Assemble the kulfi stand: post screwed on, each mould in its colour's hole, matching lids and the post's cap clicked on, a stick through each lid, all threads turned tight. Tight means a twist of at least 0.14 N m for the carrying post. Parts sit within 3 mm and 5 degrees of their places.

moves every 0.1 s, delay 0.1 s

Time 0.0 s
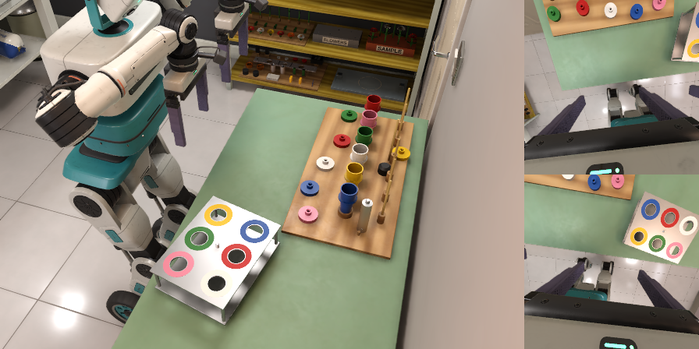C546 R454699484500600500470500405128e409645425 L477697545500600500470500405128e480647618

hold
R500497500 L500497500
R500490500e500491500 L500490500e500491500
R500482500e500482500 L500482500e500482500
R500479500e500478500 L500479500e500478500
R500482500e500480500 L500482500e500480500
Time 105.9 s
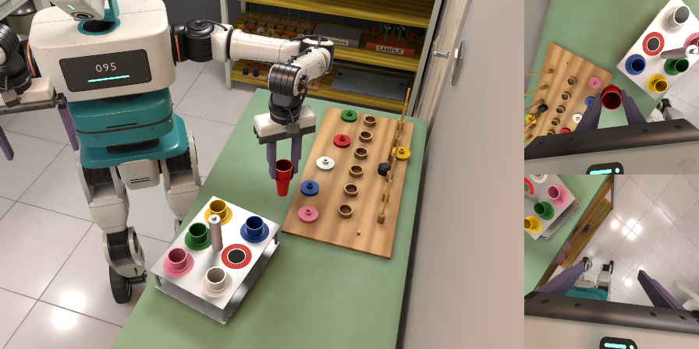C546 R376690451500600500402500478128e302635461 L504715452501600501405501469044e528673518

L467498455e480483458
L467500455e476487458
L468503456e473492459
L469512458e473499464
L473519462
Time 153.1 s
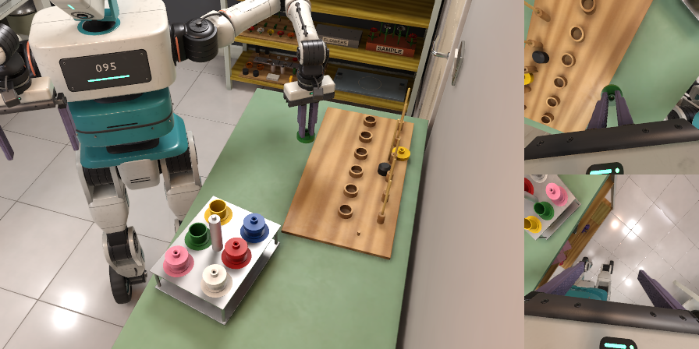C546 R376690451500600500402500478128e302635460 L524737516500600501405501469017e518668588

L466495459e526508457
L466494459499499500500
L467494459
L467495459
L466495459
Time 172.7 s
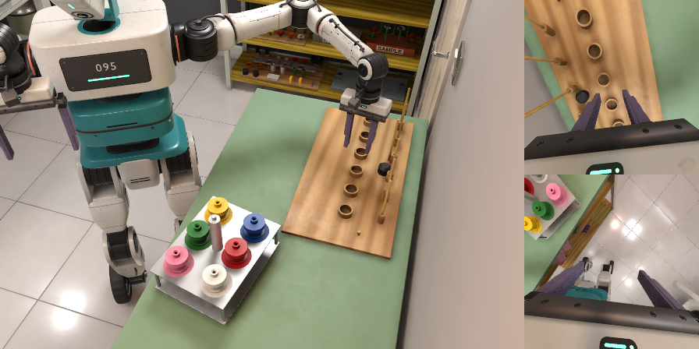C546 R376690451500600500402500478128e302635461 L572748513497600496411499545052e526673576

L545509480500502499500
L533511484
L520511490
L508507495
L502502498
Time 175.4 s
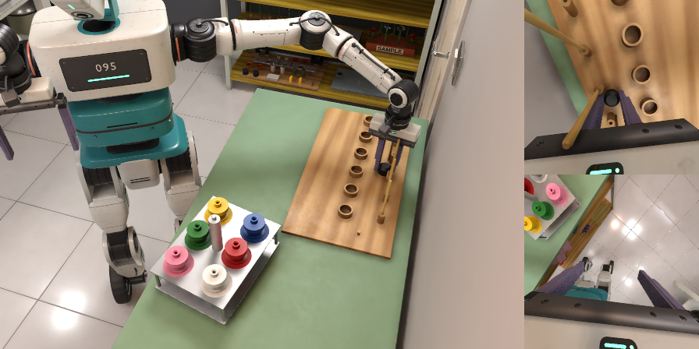C546 R376690451500600500402500478128e302635461 L585757507498600496411500546034e531676558

L490457504
L481456505500499500500
L468466504500497500500e493498528
L456478500500496501500e492501527
L452484490500496501500
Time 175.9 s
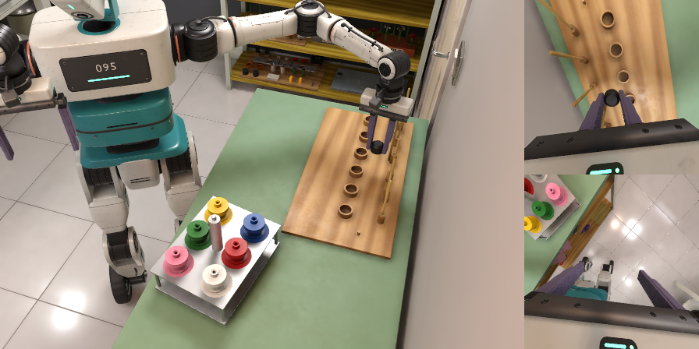C546 R376690451500600500402500478128e302635460 L572740508499600495410501543034e528674572

L453487480500495501500
L454488472500495502500
L456488468500495502500
L458488467500495501500
L459488467500496501500
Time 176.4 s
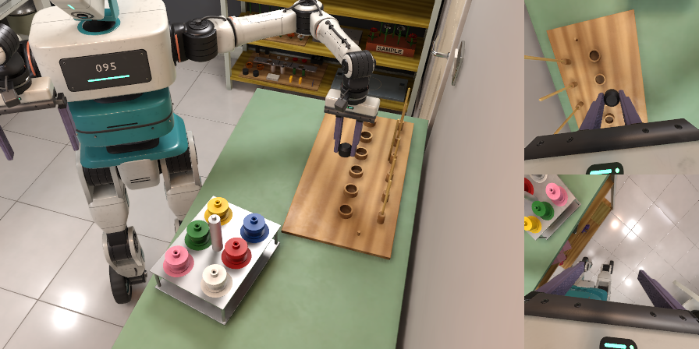C546 R376690451500600500402500478128e302635460 L545732492499600495406501533034e529674569

L459488466500496501500
L459488466500495501500
L460488466500495501500
L460488466500495500500
L460488466500495500500
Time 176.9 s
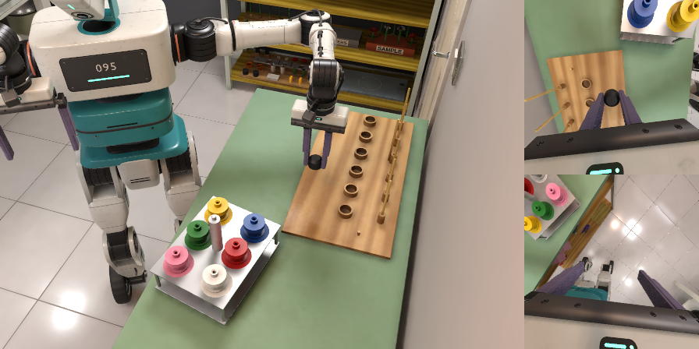C546 R376690451500600500402500478128e302635461 L524725473500600496403501524034e533674551

L460487466499495501500e500497459
Re499499501 L460488466500495501500e498494457
L460488466500495500500
L460487466500495500500
L460487467499496501500
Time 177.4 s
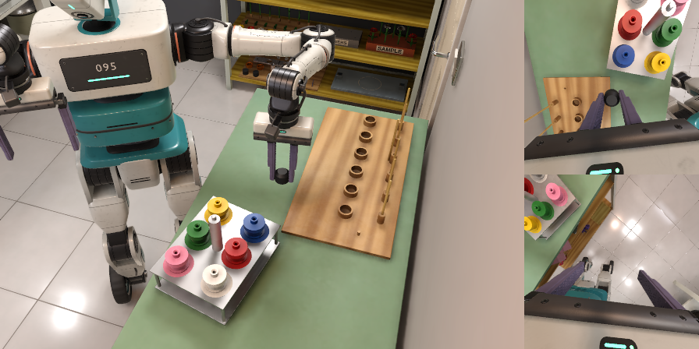C546 R376690451500600500402500478128e302635461 L504719456500600496401500516034e531672526

L460488467499496500500
L460488466499495500500
L460488466500495500500
L460488466500495500500e475488459
L460490467499495500500
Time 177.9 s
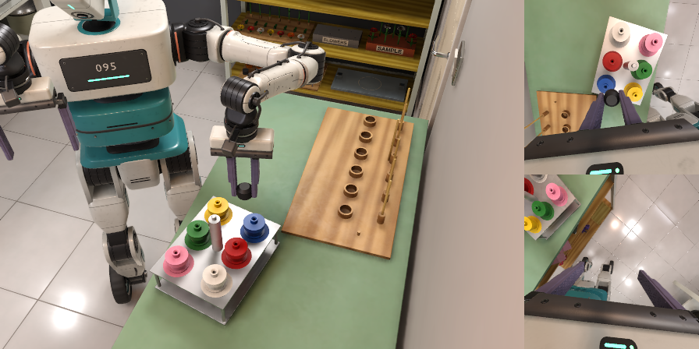C546 R376690451500600500402500478128e302635461 L480712436500600496400501506034e520667501

L462494469499496500500
L473503477
L485509487
L495507495499500501500
L499502499
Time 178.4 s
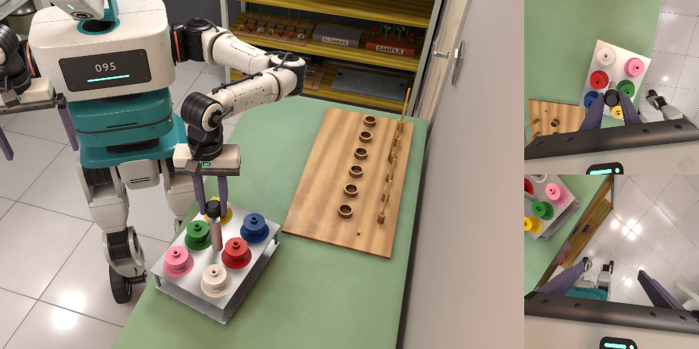C546 R376690451500600500402500478128e302635461 L470713427500600495400500503034e510666490

hold
hold
hold
L500503500
L500507500
L500508500
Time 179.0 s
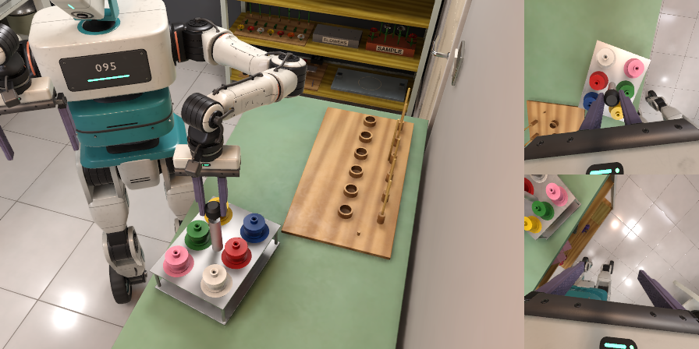C546 R376690451500600500402500478128e302635461 L470714427500600495400500503034e511667490

L500507500
L499507500
L500507500
hold
L500501500
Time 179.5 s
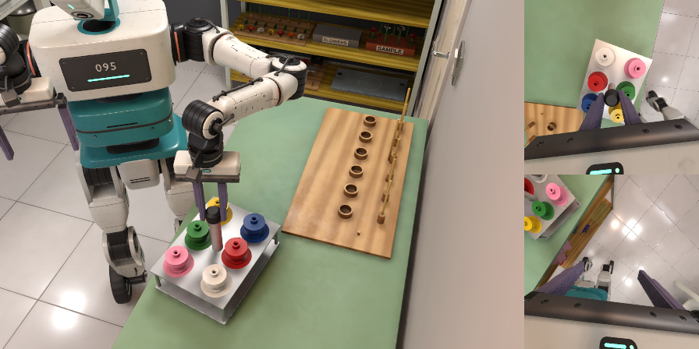C546 R376690451500600500402500478128e302635461 L469718427500600495400500503034e511669490

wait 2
L500505500
L500510500
L500516500
L500521500
L500523500
